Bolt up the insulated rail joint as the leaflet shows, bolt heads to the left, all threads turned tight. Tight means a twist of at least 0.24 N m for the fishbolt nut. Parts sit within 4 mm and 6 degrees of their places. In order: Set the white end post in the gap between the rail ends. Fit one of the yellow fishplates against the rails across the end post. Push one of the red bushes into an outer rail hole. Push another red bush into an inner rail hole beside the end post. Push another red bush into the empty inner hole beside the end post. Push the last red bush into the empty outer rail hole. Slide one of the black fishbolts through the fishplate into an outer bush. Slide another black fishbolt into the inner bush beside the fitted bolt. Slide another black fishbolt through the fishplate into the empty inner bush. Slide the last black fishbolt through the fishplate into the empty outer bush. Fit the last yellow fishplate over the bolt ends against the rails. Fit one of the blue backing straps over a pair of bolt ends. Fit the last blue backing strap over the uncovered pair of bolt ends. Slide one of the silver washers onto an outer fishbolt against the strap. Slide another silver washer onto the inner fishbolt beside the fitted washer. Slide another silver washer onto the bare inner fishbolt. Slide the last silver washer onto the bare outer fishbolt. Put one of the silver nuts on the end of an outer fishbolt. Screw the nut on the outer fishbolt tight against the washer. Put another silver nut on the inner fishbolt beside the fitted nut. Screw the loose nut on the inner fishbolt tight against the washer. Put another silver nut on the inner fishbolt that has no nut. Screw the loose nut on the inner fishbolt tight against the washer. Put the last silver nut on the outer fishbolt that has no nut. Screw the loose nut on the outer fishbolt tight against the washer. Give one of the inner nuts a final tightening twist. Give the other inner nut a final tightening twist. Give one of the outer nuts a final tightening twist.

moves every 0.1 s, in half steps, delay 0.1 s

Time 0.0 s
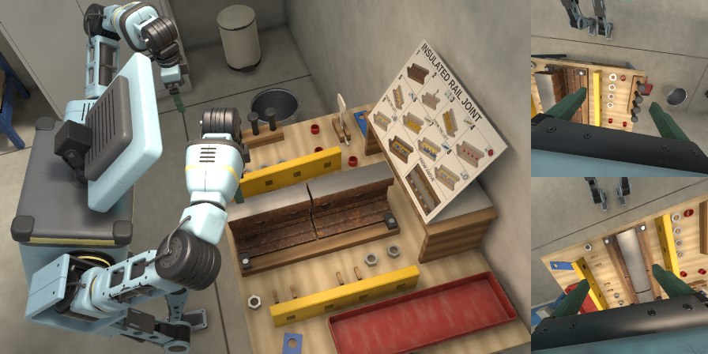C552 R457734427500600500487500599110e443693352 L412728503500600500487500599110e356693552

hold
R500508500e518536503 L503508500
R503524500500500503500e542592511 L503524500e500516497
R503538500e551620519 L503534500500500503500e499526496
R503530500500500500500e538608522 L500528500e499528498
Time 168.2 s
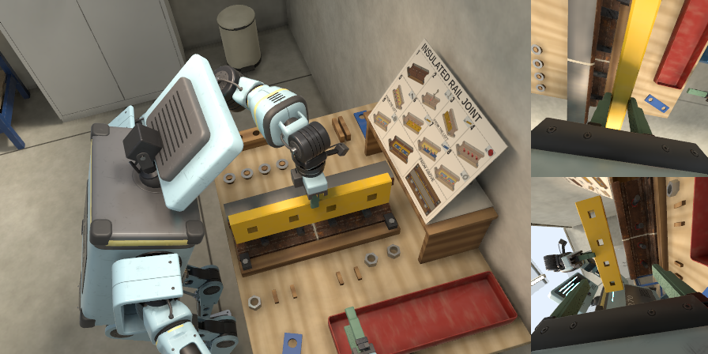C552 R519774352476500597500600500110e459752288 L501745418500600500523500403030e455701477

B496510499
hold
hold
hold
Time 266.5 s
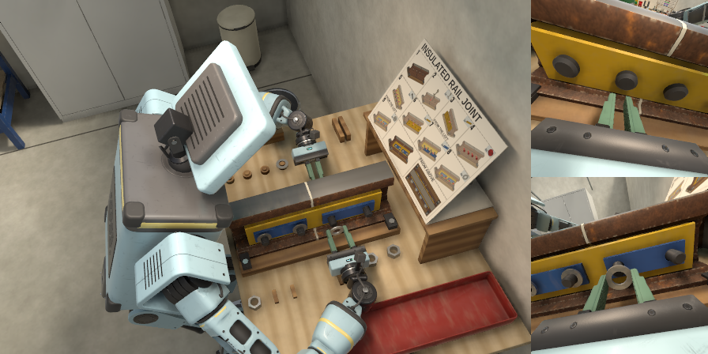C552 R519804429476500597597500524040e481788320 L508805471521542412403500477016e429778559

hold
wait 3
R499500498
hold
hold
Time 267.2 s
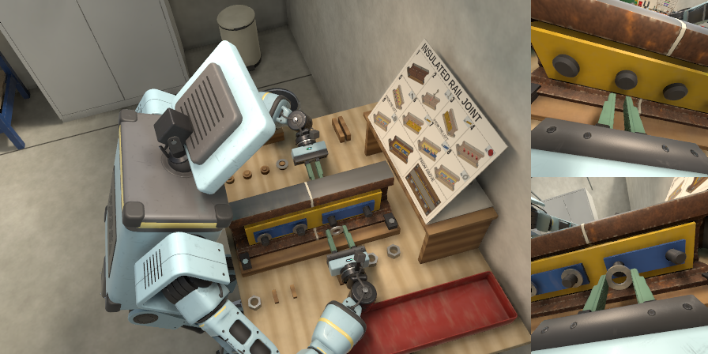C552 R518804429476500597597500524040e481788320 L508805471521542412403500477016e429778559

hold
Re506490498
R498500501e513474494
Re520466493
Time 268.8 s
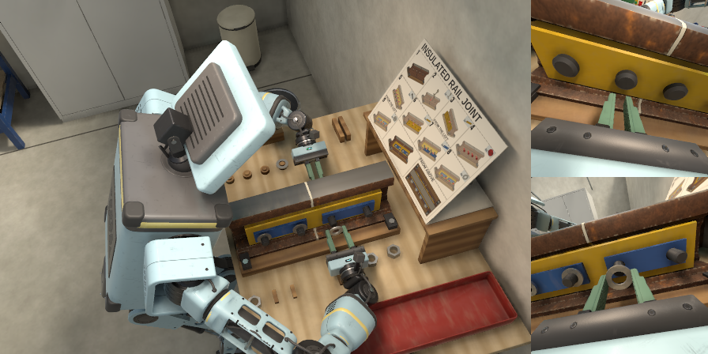C552 R518804429477500597597500523040e494765321 L508805471521542412403500477016e429778559

Re521466518
Re520466520
R500500500e520464523
Re512476514
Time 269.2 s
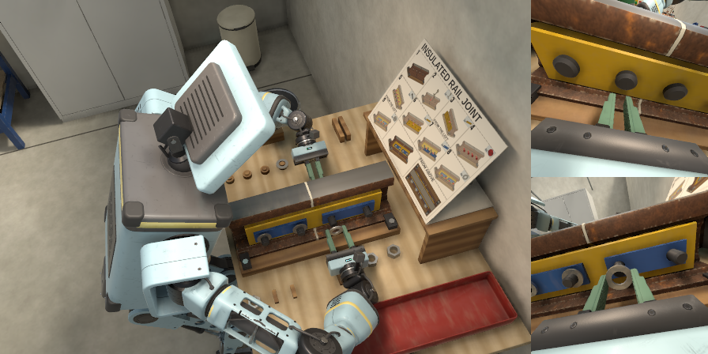C552 R518804429477500597597500523040e499757324 L508805471521542412403500477016e429777559

hold
hold
hold
R499498511 L499496487
R496496522 L499494474
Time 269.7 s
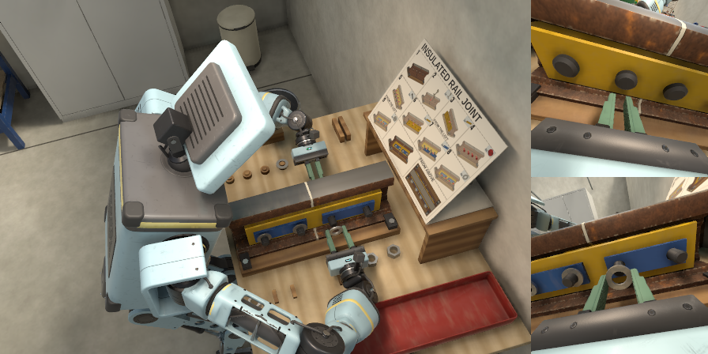C552 R518804429477500597597500523040e500754326 L508805471521542412403500477016e429777559

R494496524e501512504 L500496473
R496498520e498514501 L502498477
R498500510e498510501 L503500482
R498500504 L504500486
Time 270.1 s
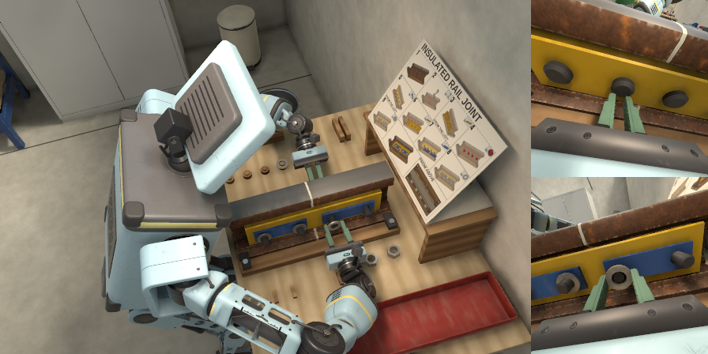C552 R517803434477500597597500523040e501756327 L508804466521542412403500477016e431778557

L504500489
hold
hold
hold
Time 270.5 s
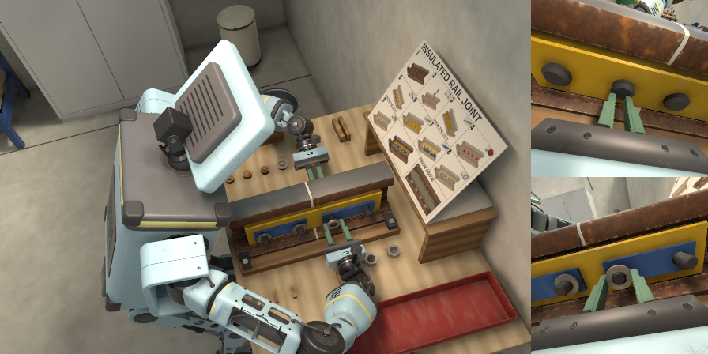C552 R517803435477500597597500523040e501757328 L508804465521543412403500476016e432778557

hold
L501500489
R502500496
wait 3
R499500508
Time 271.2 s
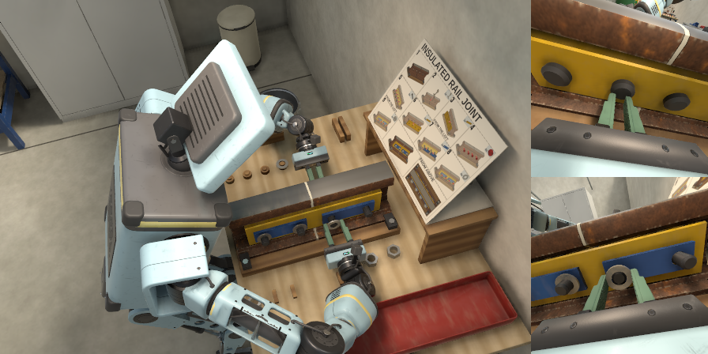C552 R517803434477500597597500523040e501756327 L508804465521543412403500477016e432778557

R496500520
R494500524
R494500521
R496500511
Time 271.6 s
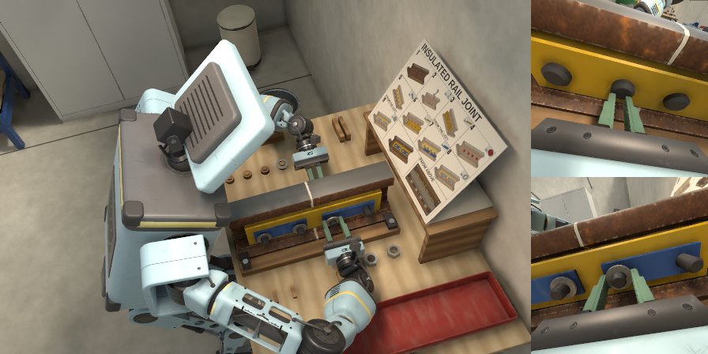C552 R516803438476500597597500524040e501757329 L508804465521543412403500477016e432778557

R498500504500500500517 L498498494500502500500
L486494526507506499500
L472492562519512497507
L464494571530518495500
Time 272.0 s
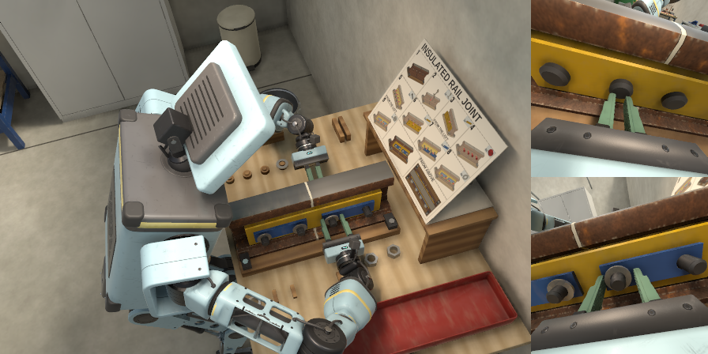C552 R516803439477500597597500523056e502758330 L507804467520545413402501479016e431777558

L459500557537524494507
L461502547540526494500
R497498500 L464500547541526496507
R504488480 L463500549541526496500
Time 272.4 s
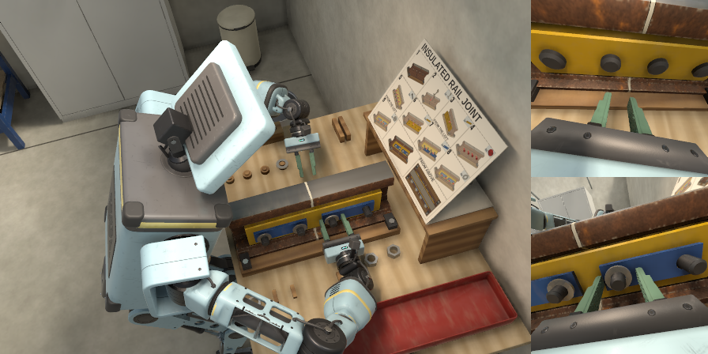C552 R516803439477500597597500523056e502758330 L499803481509565425401509495030e428768563

R510470462 L463500549540526494506
R507436478e492452470 L463500549540524494500
R501402507500500500503e497438481 L464500550541524496507e499468508
R497386524e498434489 L465498552541526496500
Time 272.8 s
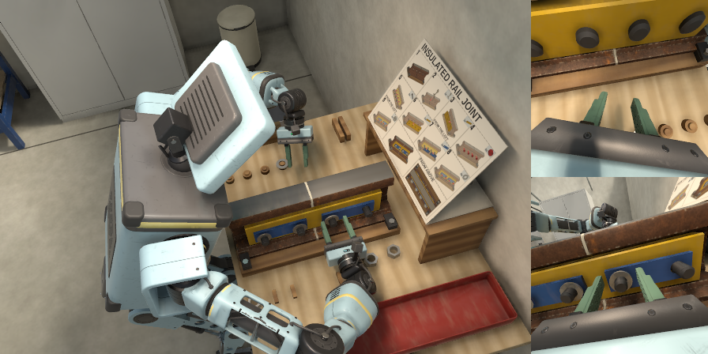C552 R518796434477500597597500523057e500752325 L491804491501585448402512517043e427761565

R497384527e495436488 L467496550542526493507
R495386525e496438495 L466498549543526494500
R496392522 L467498550541524496503
R499432514500500500500 L470510548536522495500
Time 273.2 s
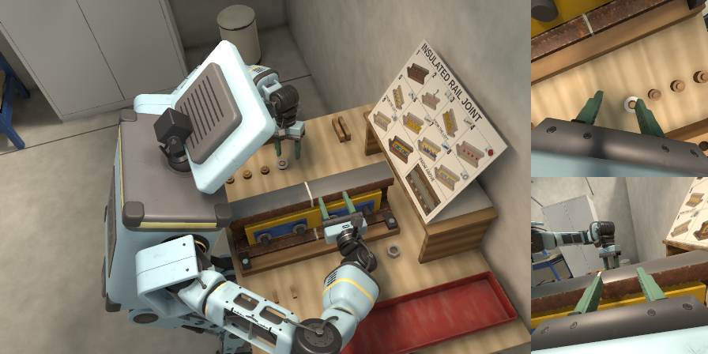C552 R517771440477500597597500523060e500738323 L483803503498597477408507539057e426755567

R500480506 L473524539531520496500
L486516523520512498500
hold
L500500500
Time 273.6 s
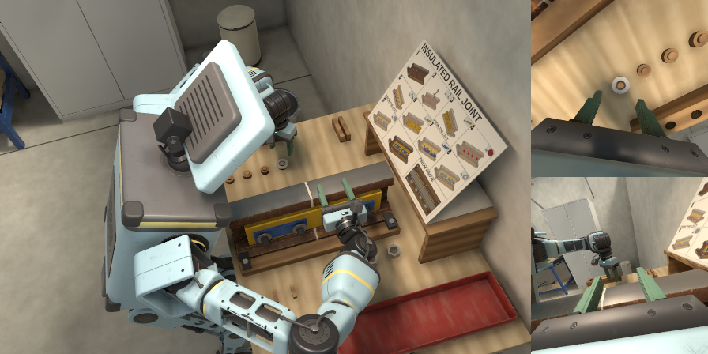C552 R517762442477500597597500523060e499734323 L478806511500600499415500552060e425754567

L500500500500500500500
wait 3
R501500502
hold
hold
